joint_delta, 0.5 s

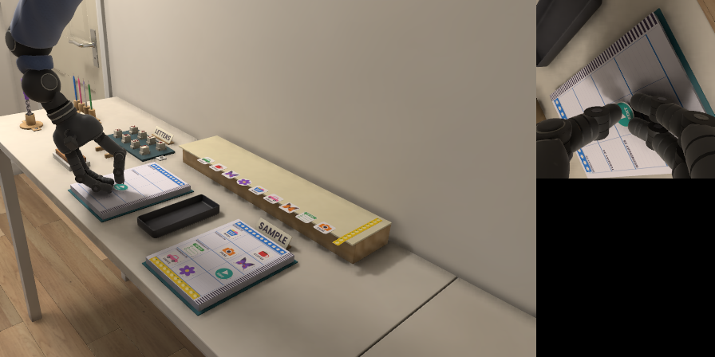R joints 102 3 -128 118 -72 -25 50, 657 -6 -6, 43 -20 -88, -79 38 -48, 8, tips 0 -16 176, 15 15 178, -15 14 178. Torso joints 788. Camera 380 -1062 530, 51 74 -44, 84 -55 5

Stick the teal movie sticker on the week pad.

R493517519478513550486499t500500500i500499499m500499500
